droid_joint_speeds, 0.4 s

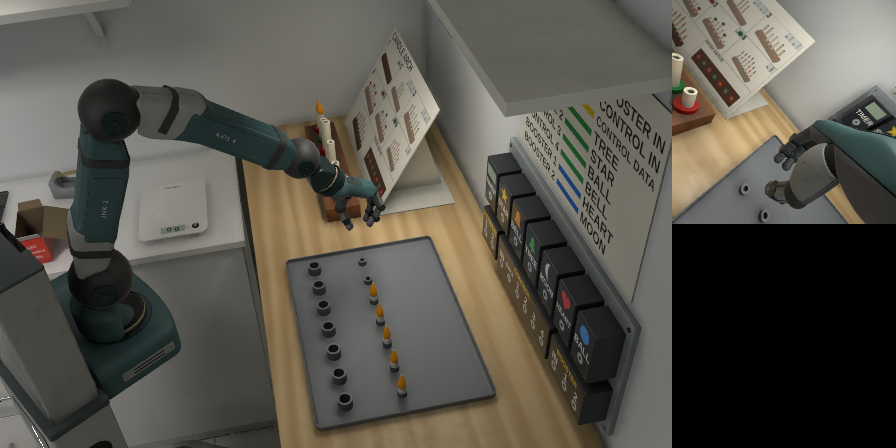R joints 21 11 117 14 1, 549 -172 127, 0 0 -100, 93 -37 0, 26, tips 15 27 124, 24 67 126, 6 67 125. Torso joints 568. Base. Camera -260 -1078 1131, 49 59 -64, 73 -68 -7

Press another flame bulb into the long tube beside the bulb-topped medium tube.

[0.42, 0.07, 0.16, -0.23, -0.01, 0.73, 0.000, 0.000, 0.000, 0.000, 0.000, 0.000, 0.000, 0.000, 0.000, 0.000, 0.000, 0.000, 0.000]
